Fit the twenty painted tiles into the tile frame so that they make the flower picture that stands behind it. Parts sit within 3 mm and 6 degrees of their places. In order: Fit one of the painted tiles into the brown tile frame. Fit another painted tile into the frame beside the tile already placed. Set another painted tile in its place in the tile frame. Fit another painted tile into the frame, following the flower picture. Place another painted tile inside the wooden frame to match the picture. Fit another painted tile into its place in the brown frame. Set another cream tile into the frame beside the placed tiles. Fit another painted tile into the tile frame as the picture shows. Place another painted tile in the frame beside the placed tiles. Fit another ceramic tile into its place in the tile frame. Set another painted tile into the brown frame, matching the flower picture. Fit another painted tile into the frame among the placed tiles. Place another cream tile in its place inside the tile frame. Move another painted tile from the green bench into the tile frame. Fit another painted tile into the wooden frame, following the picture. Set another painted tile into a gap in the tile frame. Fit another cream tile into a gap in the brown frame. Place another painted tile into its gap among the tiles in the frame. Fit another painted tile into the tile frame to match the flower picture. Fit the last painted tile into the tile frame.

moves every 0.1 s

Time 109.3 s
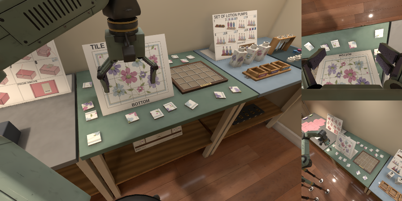C543 R485559331500600500403500477120e424532274

hold
R500497500
R500490500e500491500
R500482500e500482500
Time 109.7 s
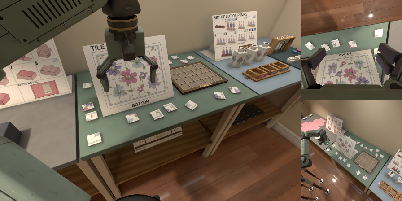C543 R485558331500600500403500477120e424533274

R500479500e500478500
R500481500e499480500
R500487500e499485500
hold
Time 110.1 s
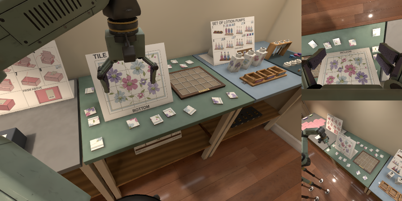C543 R485559331500600500403500477120e424533275

hold
hold
hold
hold
B504503502
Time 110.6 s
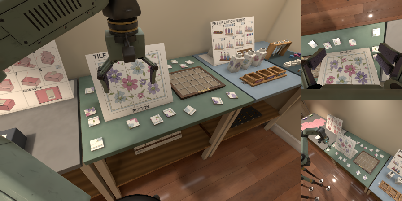C543 R485559331500600500403500477120e424532274

B511509506
B520518511
B528525515
B536532519
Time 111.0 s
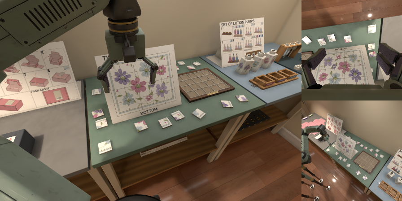C543 R485559331500600500403500477120e424532275

B541536521
B545540523
B546541524
B543539523
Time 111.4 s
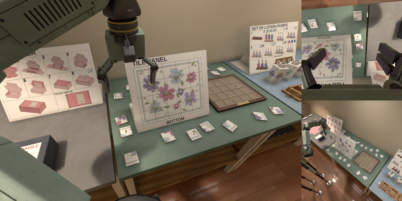C543 R485559331500600500403500477120e424532274

B540536522
B536532519
B530526516
B523520512
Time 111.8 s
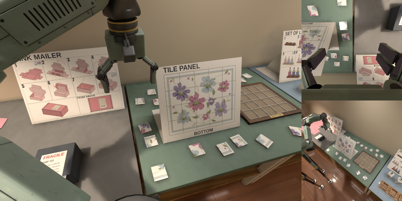C543 R485559331500600500403500477120e424532274

B513511507
hold
hold
hold
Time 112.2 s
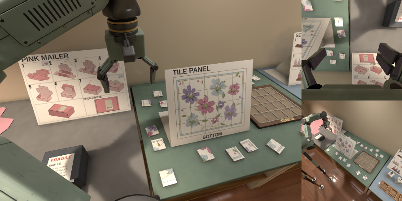C543 R485559331500600500403500477120e424532275

hold
hold
hold
R500502503500498500460
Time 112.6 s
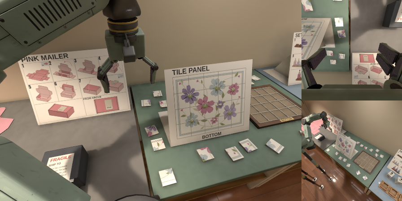C543 R485559331500600500403500477120e424532274

R500504508500494500460
R500506515500490500460
R500509522500485500460
R501511529500480500460
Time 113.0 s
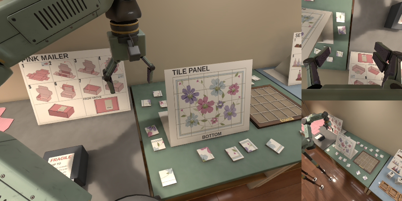C543 R485562337500600500407500463102e426531277

R502512536500477500460e510504524
R504513540500474500500e512506529
R507515543501472500500e514508532
R511518543501471500500e516510534
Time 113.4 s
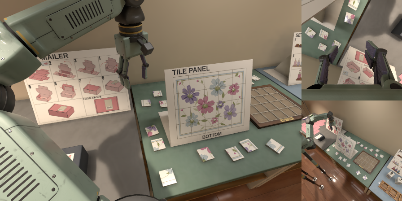C543 R487567353500600499427500432065e431533288

R515523543501472500500e519509533
R519528540501472501500
R523531536501473501500e520513531
R527534531501475500500e517522532
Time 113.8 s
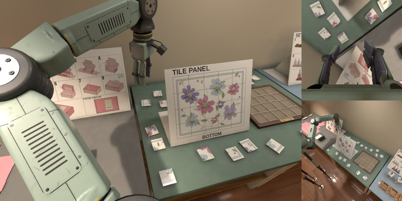C543 R495578371499600499460499408062e440537302

R529538526501476500500e517521528
R531541520501477500500
R532542515501478500500
R530541508501480500500
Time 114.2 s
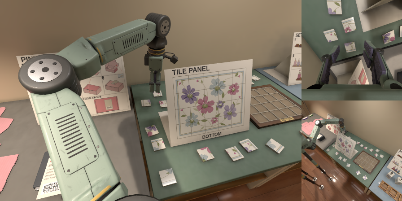C543 R507595380500600499493499400062e448544313

R527539503501482500500
R522534499501486499500
R516529498501490499500
R509522498500494500500
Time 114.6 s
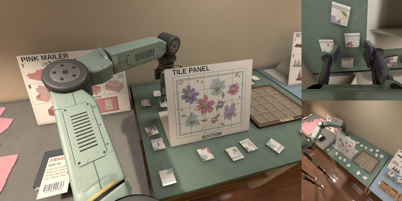C543 R517610380500600500515500401062e451550318

R504514498
R501506499
hold
R500500500
hold
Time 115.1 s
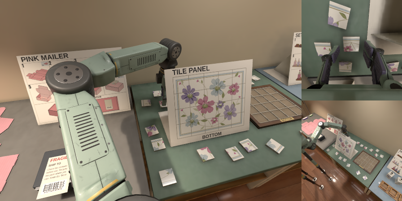C543 R518614380500600500517500401062e452551319

R500501500
R500506500
R500513501
R500515501500499499500
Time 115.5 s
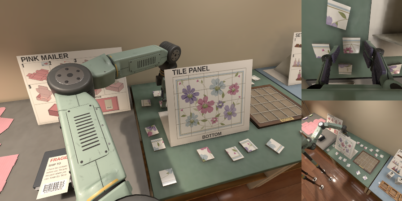C543 R518617380500600500517500401062e452552319

R501513501
R500509500
R500505500
hold
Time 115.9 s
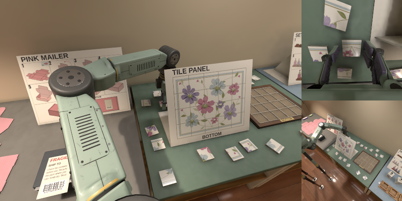C543 R518621380500600500518500402062e451554319

hold
R500500500500500500482
hold
hold
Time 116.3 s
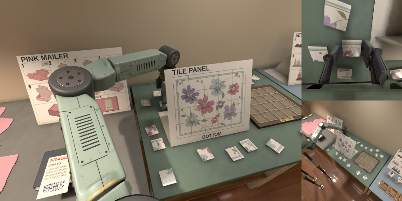C543 R518621380500600500518500402053e451554319

hold
hold
hold
R500499500
R502493501500501500496
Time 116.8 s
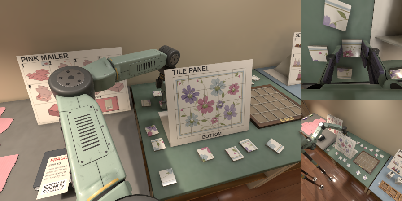C543 R518621380500600500518500402047e451554319

R505484502500502500500
R513473504500505501500
R521465507500507501500
R530460510500510500500
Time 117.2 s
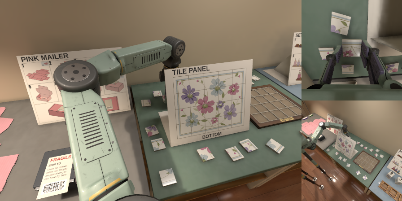C543 R523610382500600500511500401047e457550321

R534459512500512500500
R536459513501513500500
R537460514501513500500
R536463513500512500500
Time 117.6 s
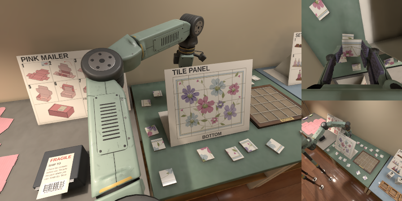C543 R538593387500600500493500400047e474545326

R533468511500511500500
R524477508501508500500
R515485505501505500500
R507493503501503500500
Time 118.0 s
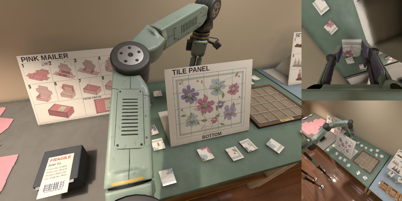C543 R549582391500600500480500402047e489543328

hold
hold
hold
hold
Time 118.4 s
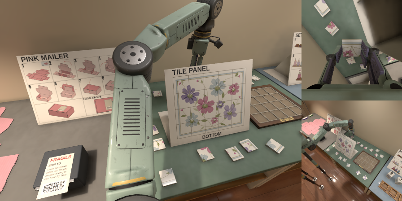C543 R550581391500600500479500402047e490542327

Re501491496
Re503483493
Re504481492
Re505481491
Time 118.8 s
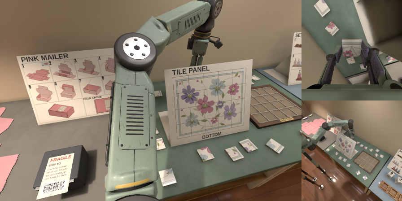C543 R550582391500600500479500402047e490537325

Re506482491
Re507484491
hold
hold
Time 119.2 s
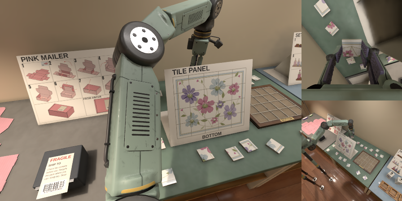C543 R550581391500600500479500402047e493531322

hold
B500498500
B500492500
B500484500
B500475499
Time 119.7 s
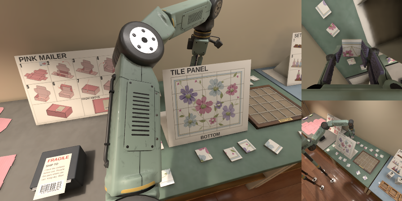C543 R550581391500600500479500402047e493531322

B501469499
B501465499
B501463500
B501462500
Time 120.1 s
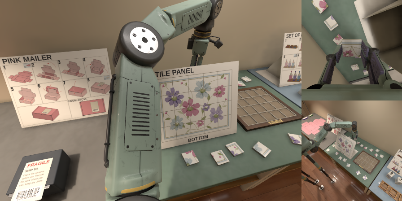C543 R550581391500600500479500402047e493531322

B501465499
B500468499
B500474500
B500482500
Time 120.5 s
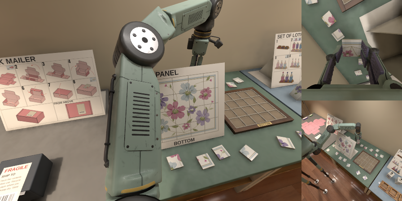C543 R550581391500600500479500402047e492531322

B500491500
hold
hold
hold
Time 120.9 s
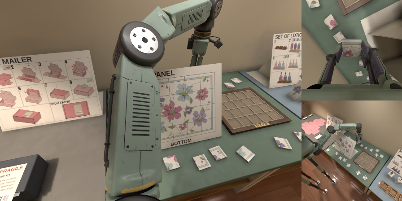C543 R550581391500600500479500402047e493531322

hold
hold
R508501500500503500500e504506504
R517504500500506500500e510514508
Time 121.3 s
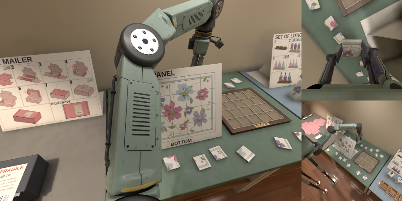C543 R552582391500600500476500403047e493532322

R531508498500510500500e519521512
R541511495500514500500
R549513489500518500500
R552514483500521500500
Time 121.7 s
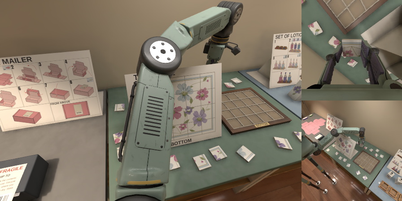C543 R570587388500600500455499411047e504540326

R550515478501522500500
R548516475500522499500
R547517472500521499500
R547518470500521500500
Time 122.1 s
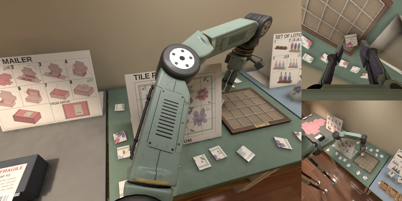C543 R591594376500600500429500430044e516544326

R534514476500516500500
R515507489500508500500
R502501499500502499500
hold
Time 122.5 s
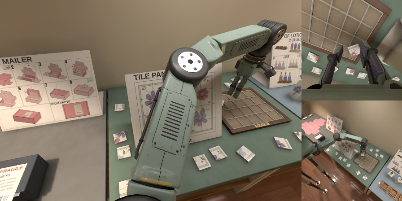C543 R597596372500600500421500438044e521545325

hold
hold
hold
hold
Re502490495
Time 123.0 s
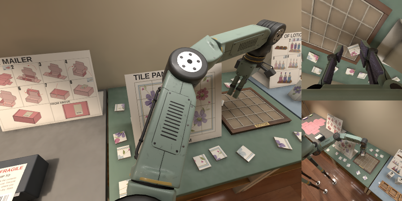C543 R597597372500600500421500438044e521545325

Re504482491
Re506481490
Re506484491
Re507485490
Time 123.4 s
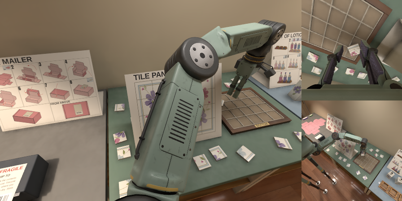C543 R597596372500600500421500438044e523538321

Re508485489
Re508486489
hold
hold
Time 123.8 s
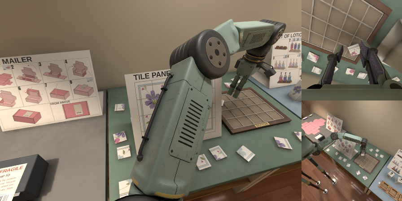C543 R597596372500600500421500438044e526533317

hold
R495504503500496500514
R490509507500491500500e490505507
R484517512500485500500e485512513
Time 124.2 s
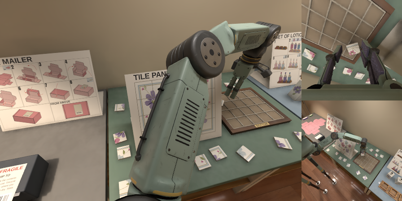C543 R595599374500600500427500431052e524534319

R482523514500482500500e482516515
R484525512500483500500e484515513
R487523510500485500500e487515511
R492518506500489500500e491512508
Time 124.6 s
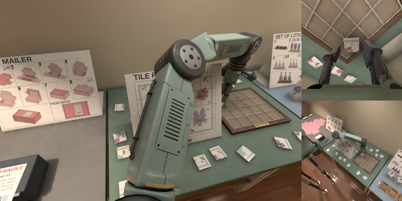C543 R588609379500600500446500416058e517540324

R496513503500494500500e494509506
hold
R500501500500499500500
hold
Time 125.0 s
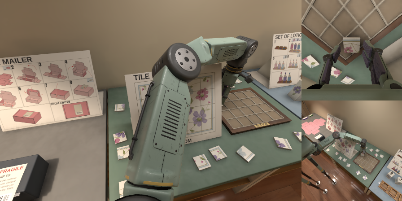C543 R588612379500600500449500414058e516543326

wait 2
R500502500
R500504500e498505502
R500504500500499500500e498506503
R500502500
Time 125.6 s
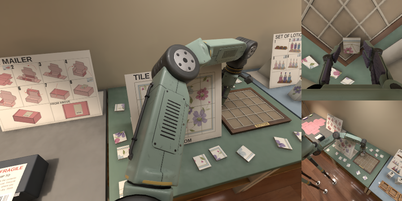C543 R588613379500600500450500414058e515544326

hold
hold
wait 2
R500500500e505491495
Re509484491
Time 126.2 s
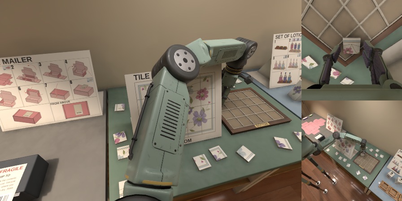C543 R588613379500600500450500413058e516543326

Re511484490
R500500500e511486490
Re511486489
Re511488490
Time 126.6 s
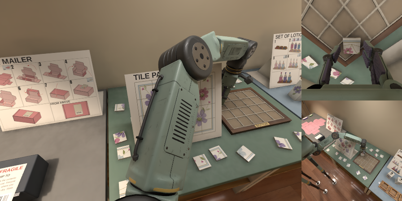C543 R588613379500600500450500414058e520536321

hold
Re504496497
hold
hold
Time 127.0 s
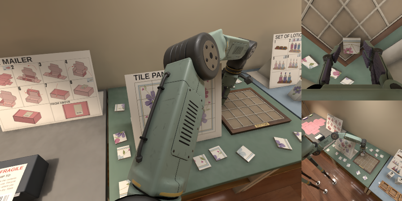C543 R588613379500600500450500414058e523534319

hold
hold
R500501500
R500504499e498504503
R501507497499501501500e495510507
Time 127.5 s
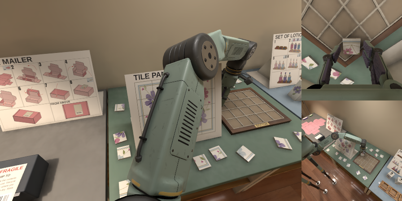C543 R588614379500600500450500414058e522535320

R501510496498502501500e492516511
R501509497499502501500e489519513
R500507499e487521513
R500503502501499499500e487519512
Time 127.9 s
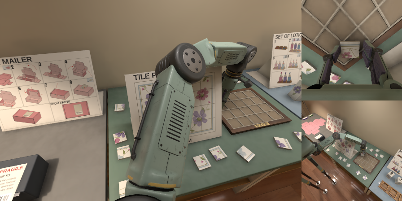C543 R588617378499600499448498415058e518542325

R499501504e488517510
R499499504501499499500e491512507
hold
hold
